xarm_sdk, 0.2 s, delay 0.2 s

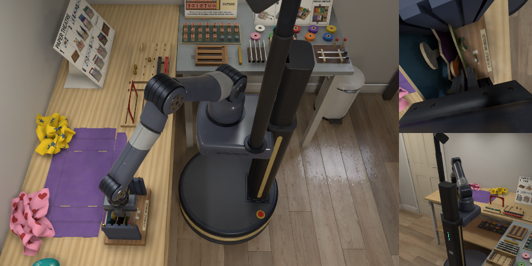R 408 436 85, 1 0 -100, -100 -5 -1, 11. Base. Camera 104 876 1293, 4 -56 -83, -100 -7 0
arm.set_servo_cartesian([408.0, 436.3, 85.4, -179.2, -0.2, -87.1])
arm.set_gripper_position(86)
base.move(0.0, 0.0, 0.0)

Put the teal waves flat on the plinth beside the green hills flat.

arm.set_servo_cartesian([408.2, 436.3, 113.6, -179.0, -0.2, -87.2])
base.move(0.1, -0.2, 0.0)
